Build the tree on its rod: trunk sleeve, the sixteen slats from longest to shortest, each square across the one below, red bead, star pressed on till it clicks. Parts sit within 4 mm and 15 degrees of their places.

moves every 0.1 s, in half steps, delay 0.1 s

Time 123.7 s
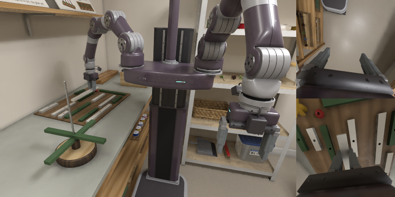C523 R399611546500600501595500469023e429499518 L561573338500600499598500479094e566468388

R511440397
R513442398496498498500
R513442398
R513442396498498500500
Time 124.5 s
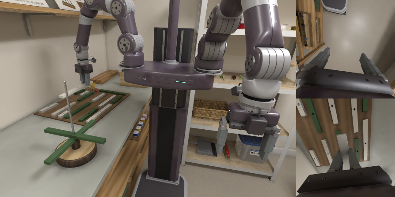C523 R403586504500600502596501471023e434470491 L561574338500600499598500479094e566468388

R513442398
R513440398496498498500
R513442398
R511440399496498500500
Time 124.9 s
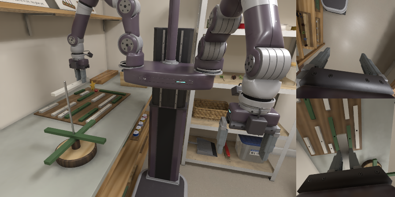C523 R406575483500600502596500472023e442460477 L561574338500600499598500479094e566468388

R513440398
R513440398
R513442398498498498500e533470465 Le502500500
R511442399e523468468 Le500500502
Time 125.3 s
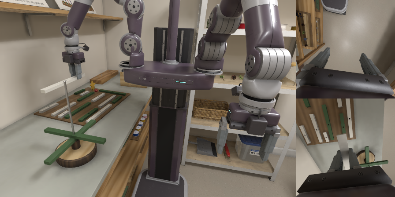C523 R408563462500600502596501473023e452453467 L561574338500600500598500479094e566468388

R511442399496498498500e524476472
R513442396e526484476
R513444398496498498500e516484475 Le500502498
R514450400e508488473
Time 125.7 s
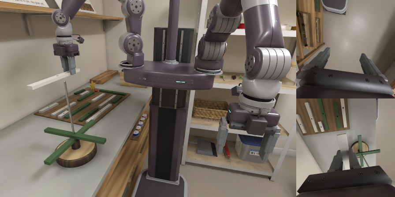C523 R411551441500600502597501474023e458448461 L561574338500600500598500479094e566468388

R512458405e502496472
R511468415e500500472
R510474425e496502474
R509484443e494504476
